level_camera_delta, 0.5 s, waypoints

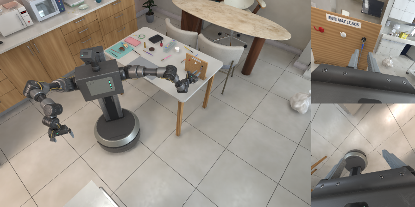R -687 1212 698, 0 100 0, -96 0 -28, 110. L 360 1315 1456, 68 0 74, 74 0 -68, 26. Base. Camera 1449, -3 77 63, 100 4 0

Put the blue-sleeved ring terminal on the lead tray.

L517497522499500500496
